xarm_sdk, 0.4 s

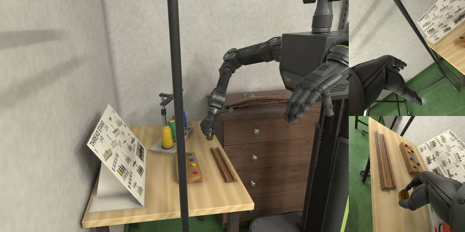R 417 -216 51, 0 0 -100, 75 66 0, 12, tips 12 21 104, 13 55 105, 5 37 55, -8 34 50, -18 34 45. L 370 422 397, 0 0 -100, -100 0 0, 81, tips 13 10 103, 18 -89 104, 3 -90 105, -11 -90 102, -24 -88 86. Base. Camera 725 894 605, -11 -93 -35, -99 14 -6
right.set_servo_cartesian([417.3, -215.5, 50.7, -179.9, -0.1, 131.5])
right.set_gripper_position(129)
right.move_thumb(12.4, 21.1, 104.4)
right.move_index(13.2, 55.3, 105.4)
right.move_middle(5.3, 36.7, 55.1)
right.move_ring(-8.3, 33.5, 50.1)
right.move_little(-18.0, 33.8, 44.9)
left.set_servo_cartesian([369.9, 421.7, 396.9, 179.9, -0.1, -90.0])
left.set_gripper_position(850)
left.move_thumb(12.6, 10.3, 103.3)
left.move_index(17.7, -89.0, 104.3)
left.move_middle(3.3, -89.5, 105.3)
left.move_ring(-10.6, -90.1, 102.1)
left.move_little(-23.7, -87.9, 85.8)
base.move(0.0, 0.0, 0.0)

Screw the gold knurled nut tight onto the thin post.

right.set_servo_cartesian([419.5, -216.5, 159.7, -179.9, 0.1, 130.6])
right.set_gripper_position(0)
right.move_thumb(13.7, 33.4, 101.5)
right.move_index(14.2, 44.0, 102.5)
right.move_middle(5.3, 37.7, 52.7)
right.move_ring(-8.2, 34.5, 47.7)
right.move_little(-18.0, 34.9, 42.6)
left.set_servo_cartesian([369.7, 421.8, 397.0, 179.8, -0.1, -90.0])
base.move(0.1, 0.1, 0.0)
